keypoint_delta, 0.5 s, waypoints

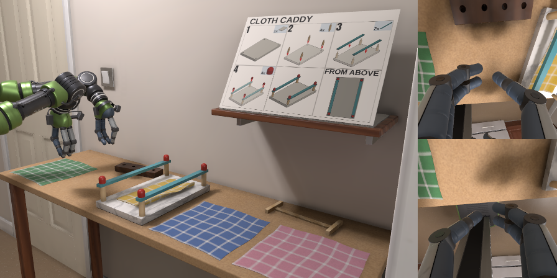R -494 344 1180, 0 100 0, 81 0 -59, 15, tips 0 -16 146, 12 16 147, -12 15 147. L -381 343 1338, 14 98 -10, 80 -17 -58, 15, tips 0 16 145, 12 -16 147, -12 -16 147. Base. Camera 501, 0 24 97, 100 -1 0

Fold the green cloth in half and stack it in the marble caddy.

R484503514483500513517501489t500489500i500510500m500511500 L486503514516497489482504513t500511500i500489500m500489500 B500500500
